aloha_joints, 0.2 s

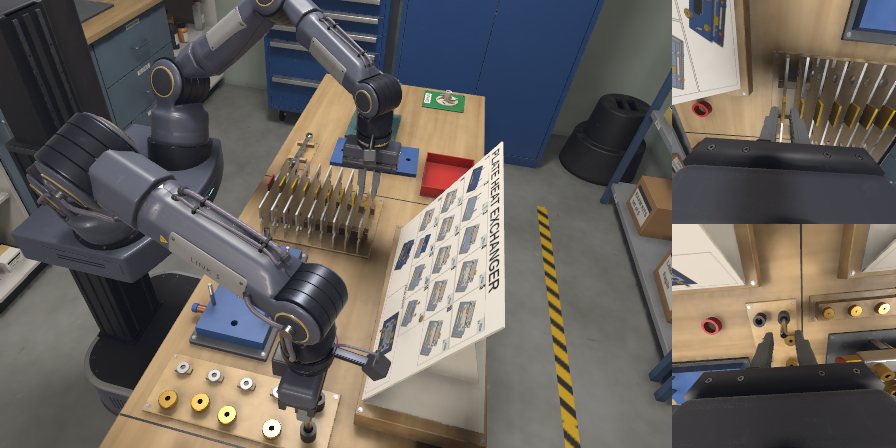R joints 23 46 6 54 -24 76 -14, 577 -445 120, -1 0 -100, 0 -100 0, 30. L joints -14 52 13 67 -31 72 -55, 567 43 129, 0 0 -100, -100 0 0, 16. Torso joints 482. Base. Camera 668 -753 756, -15 72 -67, 97 24 4
[-0.236, 0.913, 0.234, 1.172, -0.537, 1.260, -0.960, 0.14, 0.398, 0.795, 0.103, 0.936, -0.423, 1.318, -0.246, 0.27, 0.482, 0.000, 0.000, 0.000]

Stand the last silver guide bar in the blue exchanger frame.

[-0.226, 0.935, 0.227, 1.192, -0.545, 1.218, -0.954, 0.14, 0.424, 0.818, 0.132, 0.960, -0.451, 1.276, -0.229, 0.27, 0.482, 0.000, 0.000, 0.000]
